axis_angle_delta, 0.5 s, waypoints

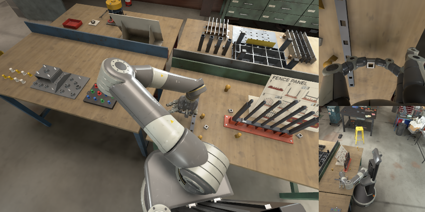R 434 -85 65, 6 8 -99, 41 91 10, 19, tips 0 -24 158, 30 104 173, 0 18 160, -30 106 172. Base. Head -10 58. Camera 8 145 888, 52 -9 -85, -17 -98 0

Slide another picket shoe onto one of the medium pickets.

position: -3.0 -12.3 14.5; rotation: 0.55 -0.83 -0.07 4.6; gripper: 0.4; thumb: 0.0 1.5 -0.8; index: 0.0 0.5 -0.3; middle: 0.0 -2.3 -1.4; ring: 0.0 0.2 -0.2
